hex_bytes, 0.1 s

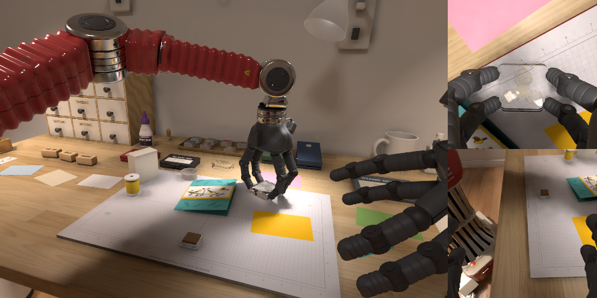R 138 160 246, -81 53 26, 31 0 95, 126, tips 18 -74 147, 18 74 147, -18 74 147, -18 -74 147. L 99 280 550, 0 100 0, 68 0 -73, 46, tips 18 31 146, 18 -31 146, -18 -31 146, -18 31 146. Camera 305, 1 33 94, 100 -2 0

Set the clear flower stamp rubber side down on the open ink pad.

8008008008008008000008008008008008008008008008008008008007A181A74D800800800C0D800800800800800800800800800800800800
